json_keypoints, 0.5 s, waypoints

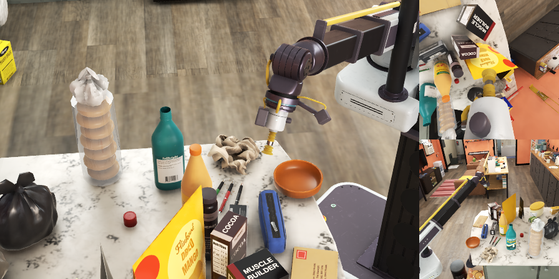R -105 915 424, -9 49 -87, -50 73 47, 40. Camera -714 1815 1349, 50 -59 -63, -77 -64 -1
{"arm": {"points": [-94.3, 855.6, 527.4, -89.8, 892.7, 409.5, -119.5, 936.7, 437.5]}}

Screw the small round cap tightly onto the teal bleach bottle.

{"arm": {"points": [24.0, 867.3, 511.4, 50.0, 926.0, 405.7, -6.6, 941.8, 417.5]}}
